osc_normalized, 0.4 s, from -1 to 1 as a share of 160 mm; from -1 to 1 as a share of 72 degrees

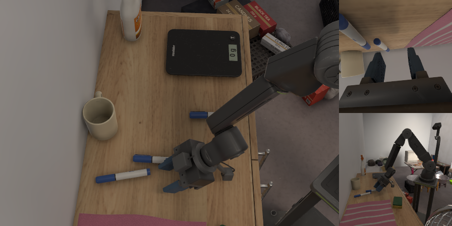R 327 301 66, 36 61 -71, -86 51 0, 46. Camera 97 518 931, 36 -34 -87, -68 -74 0

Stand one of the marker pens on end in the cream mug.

[0.329, 0.092, 0.018, 0.000, 0.000, -0.076, 0.41]
